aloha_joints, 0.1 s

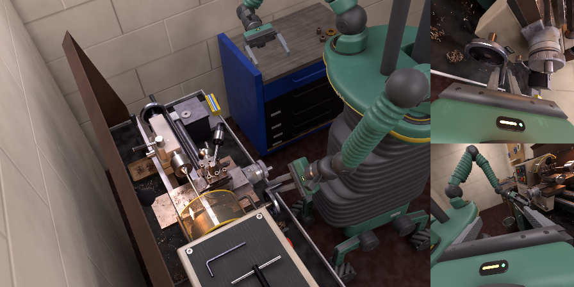R joints 66 38 27 113 41 91 38, 367 -217 1140, 4 98 -19, 99 -6 -9, 110. L joints 38 48 23 128 130 37 45, 548 166 940, 68 -44 -59, 7 -76 65, 17. Torso joints 703. Base. Camera 853 906 2068, -13 -66 -74, -93 34 -14
[0.656, 0.842, 0.407, 2.234, 2.273, 0.643, 0.787, 0.15, 1.143, 0.670, 0.472, 1.976, 0.713, 1.580, 0.668, 1.00, 0.703, 0.000, 0.000, 0.000]

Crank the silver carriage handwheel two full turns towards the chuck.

[0.767, 0.783, 0.430, 2.236, 2.108, 0.605, 0.901, 0.00, 1.144, 0.665, 0.473, 1.984, 0.714, 1.576, 0.664, 1.00, 0.703, 0.000, 0.000, 0.000]
